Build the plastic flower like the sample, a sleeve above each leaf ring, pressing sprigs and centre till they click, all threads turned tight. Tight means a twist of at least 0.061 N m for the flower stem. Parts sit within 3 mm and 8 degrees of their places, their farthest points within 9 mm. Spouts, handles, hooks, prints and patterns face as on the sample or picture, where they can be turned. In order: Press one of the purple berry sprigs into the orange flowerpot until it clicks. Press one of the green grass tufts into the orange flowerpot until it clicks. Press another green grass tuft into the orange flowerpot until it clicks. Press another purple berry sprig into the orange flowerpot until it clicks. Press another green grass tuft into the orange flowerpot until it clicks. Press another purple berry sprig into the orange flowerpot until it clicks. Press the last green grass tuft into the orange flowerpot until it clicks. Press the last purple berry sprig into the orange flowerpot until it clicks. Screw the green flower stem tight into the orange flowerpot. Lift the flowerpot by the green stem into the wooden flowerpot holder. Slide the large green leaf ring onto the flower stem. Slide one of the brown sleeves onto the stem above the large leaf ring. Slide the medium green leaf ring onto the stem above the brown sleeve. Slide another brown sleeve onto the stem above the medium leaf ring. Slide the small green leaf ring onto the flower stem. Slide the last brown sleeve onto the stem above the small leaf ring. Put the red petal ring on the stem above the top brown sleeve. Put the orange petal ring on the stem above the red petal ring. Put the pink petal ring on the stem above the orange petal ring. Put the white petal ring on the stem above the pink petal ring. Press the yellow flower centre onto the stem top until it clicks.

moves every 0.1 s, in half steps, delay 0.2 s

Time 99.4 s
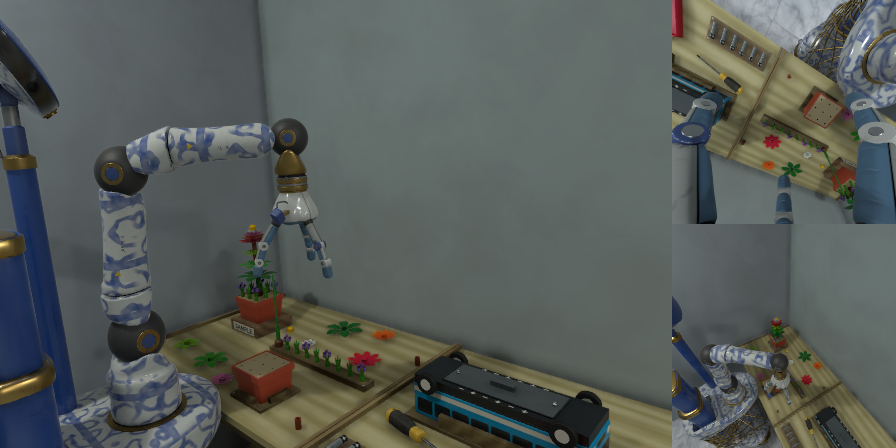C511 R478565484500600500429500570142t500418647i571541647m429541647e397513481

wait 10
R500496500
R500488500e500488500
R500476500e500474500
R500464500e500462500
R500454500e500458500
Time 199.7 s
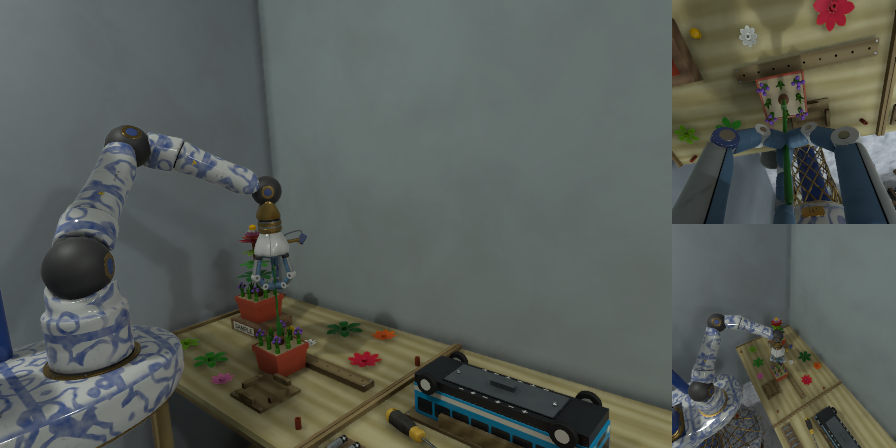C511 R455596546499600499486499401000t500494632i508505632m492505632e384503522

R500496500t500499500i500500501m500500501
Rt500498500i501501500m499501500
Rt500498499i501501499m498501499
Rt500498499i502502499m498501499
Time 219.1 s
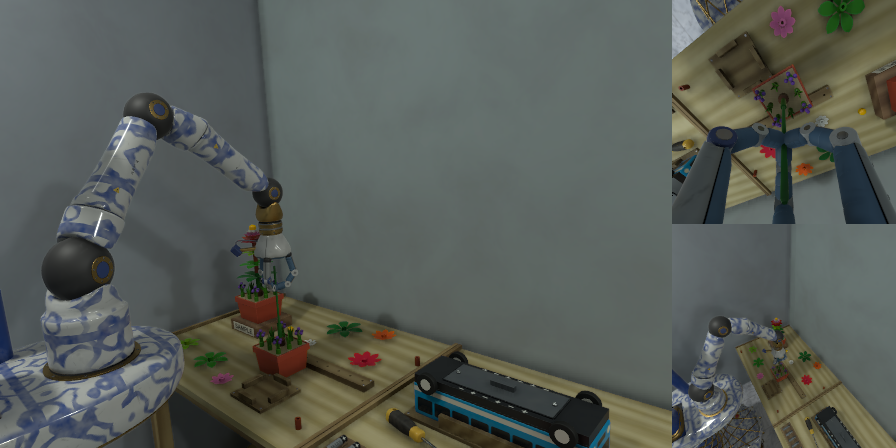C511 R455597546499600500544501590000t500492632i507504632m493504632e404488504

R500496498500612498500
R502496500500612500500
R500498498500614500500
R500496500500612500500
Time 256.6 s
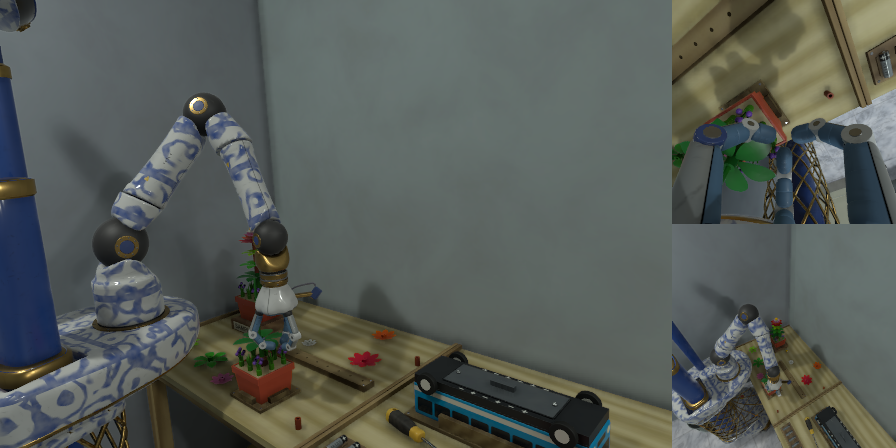C511 R463616501500600501472501404020t500482633i516509633m485509632e427486530

R511496484500488500500
R512508477500482500500
R511522473500476500500
R511530471500470500500
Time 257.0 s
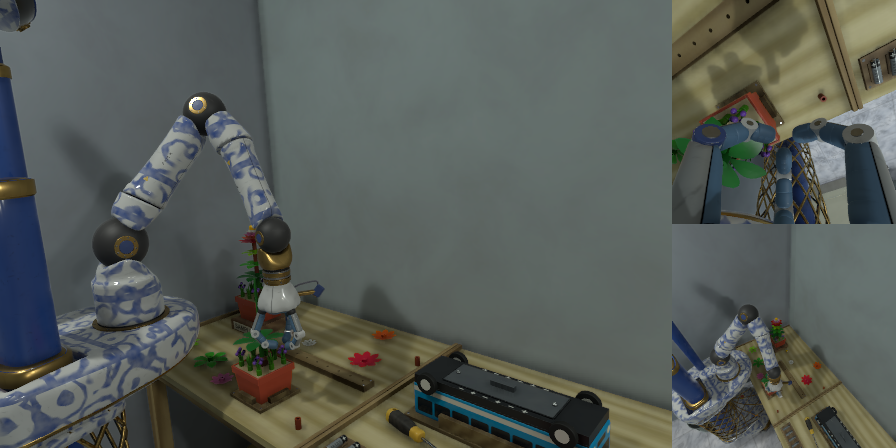C511 R465615498500600501480501402022t500481633i517509633m484509632e429486527

R511534470500466500500
R511536470500464500500
R508538468500464500500
R510540468500464498500
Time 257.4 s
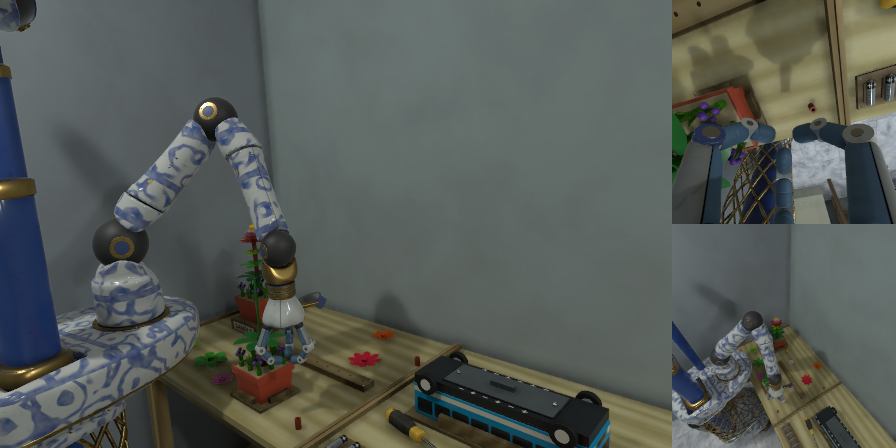C511 R467622492499600501504501400022t500481633i517509633m484509632e437491521

R509540470500466498500
R511540470500466500500
R509538470500466500500
R509536474500468498500
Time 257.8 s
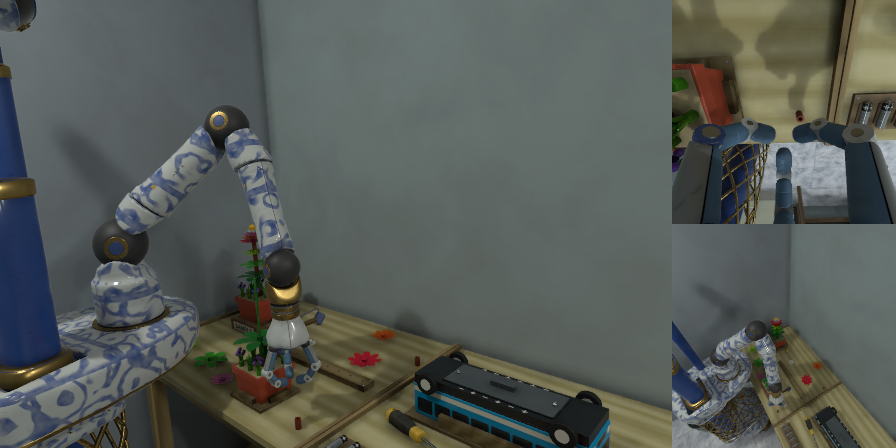C511 R470631485499600501530501405022t500481633i517509633m484509632e444496511

R506534478500472498500
R505530483500480500500
R504522489500488500500
R503514495
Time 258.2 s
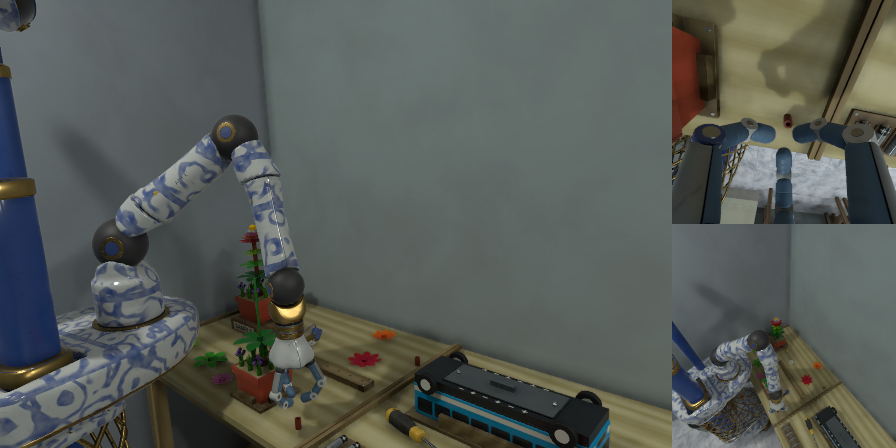C511 R471639481500600501548501412022t500481633i517509633m484509632e449502503

R500508498
hold
R500500500500500500500
hold
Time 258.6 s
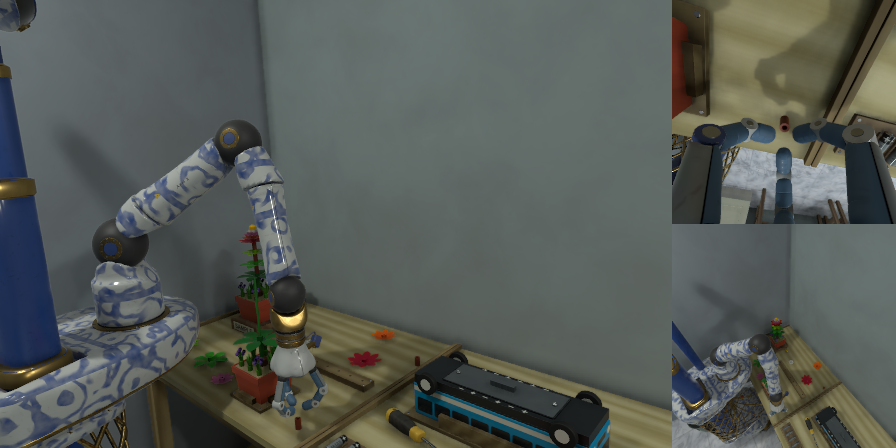C511 R472641480500600501551501414022t500481633i517509633m484509632e450503501

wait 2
R500512500
R498524500
R498532500
R500532500
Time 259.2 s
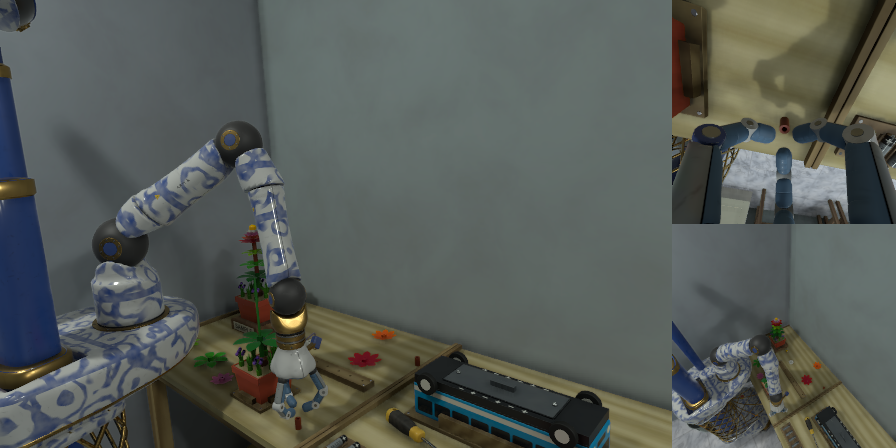C511 R472643480500600501550501414022t500481633i517509633m484509632e451505500

R500524500
R500514500t500503500i498499500m502499500
R500508500t500505500i496498500m504498500
R500504500t500505500
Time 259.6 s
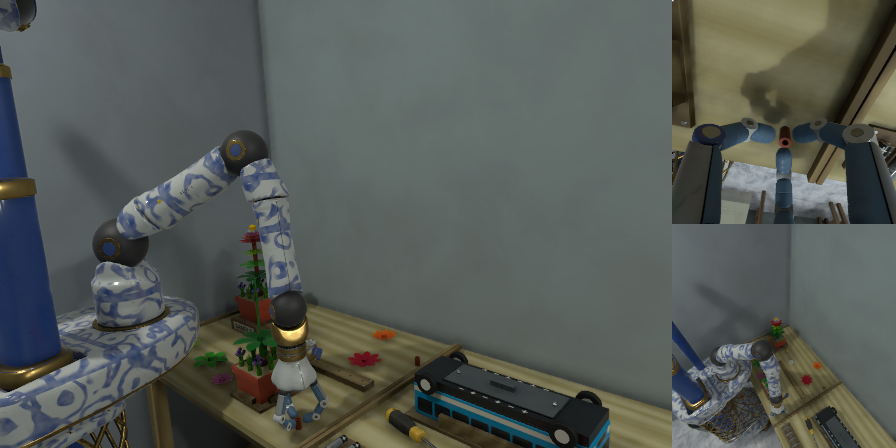C511 R472649480500600501550501414021t500482633i516509633m484509632e454509497

Rt500504500i496497500m504498500
Rt500504500i496497500m504498500
Rt500504500i496497500m504498500
Rt500500499i498499499m501499499
